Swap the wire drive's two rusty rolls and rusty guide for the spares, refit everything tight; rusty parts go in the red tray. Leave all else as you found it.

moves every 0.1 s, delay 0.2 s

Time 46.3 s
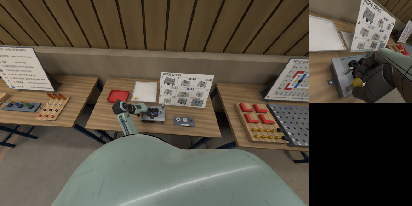C556 R475686352500600500584500555022t519534648i530576650m508574650r487549580e488664262 E474556

Rt501515496i499493498m500495498
R500499500500499500500t501515496i498492498m500494498r500500497
R500498501500496499500r500500497
R500497501500493499500r500500497
R501497500500488500500t502516496r500501497
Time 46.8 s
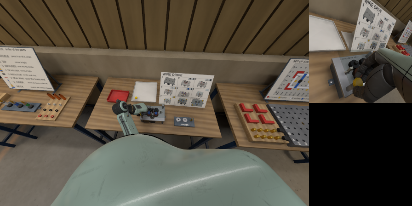C556 R475686352500600500583500556019t519536649i531575650m508575650r487549575e488664262 E474556

R501497500500480501500t502518495i499491497m499493497r500501497
R501497500500472501500t502520494i499490497m499492496r500501497
R501498500501466500500t502521493i498489496r500501497
R501498501501464500500r500501497
R500497501501464500500r500501498
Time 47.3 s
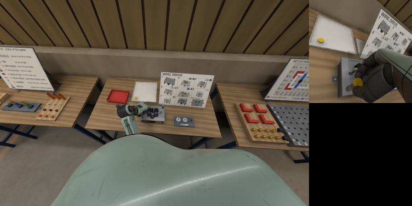C556 R475686352500600499556501583019t520537649i531575650m507574649r487550570e492665256 E474556

R500497501501466501500
R500498501501467501500
R500497501501467501500
R500497501500467500500
R500498501500466500500
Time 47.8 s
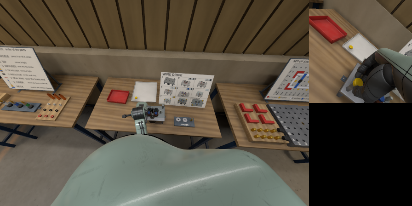C556 R475686353500600500493500600019t520537649i530575650m507574649r487551568e496666247 E474556

R500498501500466501500
R500497501500464501500
R499498501500462501500
R499498501499462500500t500521494r500501500
R499497501499463500500
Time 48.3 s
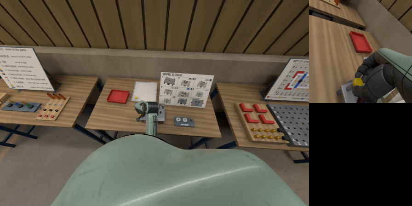C556 R475686353500600500433500574019t520537649i530575650m507574649r487551568e496666254 E474556

R499497501499465501500
R499498500499470500500
R500500500499479500500
R500500500499490500500
R500500499
